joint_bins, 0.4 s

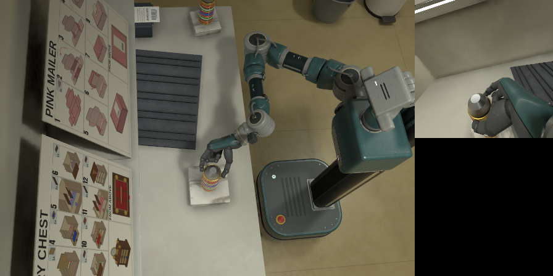R joints 73 39 -75 127 29 -72 128, 525 57 170, 27 72 -64, 93 -36 0, 37, tips 15 11 125, 15 82 126, 6 44 66, -10 42 58, -22 41 53. Torso joints 623. Base. Camera 687 458 1514, -11 -36 -93, -99 10 8

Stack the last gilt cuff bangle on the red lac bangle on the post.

126 141 132 137 132 131 125 113 128 124 128 128 132 127 128 128 128 128 128 128 128 128 128 128 128 128 128
